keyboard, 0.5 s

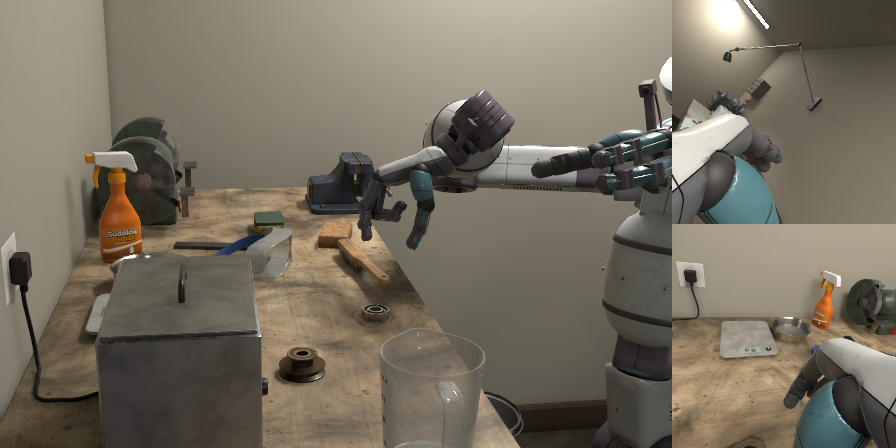R 98 414 1358, -19 91 -36, -92 -4 38, 39, tips 22 17 153, 22 99 154, 8 54 93. L 276 200 926, -96 13 -26, -22 23 95, 119, tips 21 14 152, 30 -130 154, 6 -130 154. Camera 549, 0 28 96, 100 -1 0

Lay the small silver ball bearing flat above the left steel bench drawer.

R> a15 f84 s20 i2 l2
